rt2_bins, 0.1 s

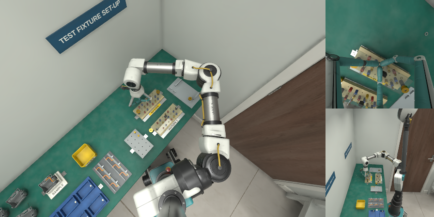R 567 -55 46, 1 0 -100, 43 -90 0, 5, tips 0 -9 167, 7 4 168, -8 5 168. Base. Camera 151 -29 940, 33 -15 -93, -42 -91 0

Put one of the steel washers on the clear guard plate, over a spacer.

0 110 126 131 128 128 128 255 128 128 128 128 128 128 128 128 128 128 128 128
